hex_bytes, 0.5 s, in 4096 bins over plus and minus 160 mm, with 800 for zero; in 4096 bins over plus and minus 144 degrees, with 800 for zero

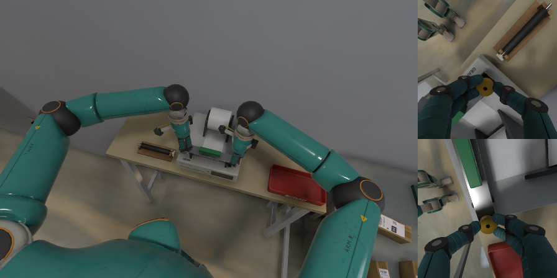R 126 672 365, 0 100 0, 46 0 89, 17, tips 0 -18 145, 12 15 146, -12 16 146. L -70 672 420, 1 100 0, -41 0 91, 16, tips 0 16 145, 12 -15 146, -12 -19 146. Base. Camera 1586, 3 84 55, 100 -4 0

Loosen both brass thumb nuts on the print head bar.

7F08077F97FF7FF477FC18008067FF8007FA7F88007E98078177FE7F47FC7FC476FDD800800800800800800800800800800800800
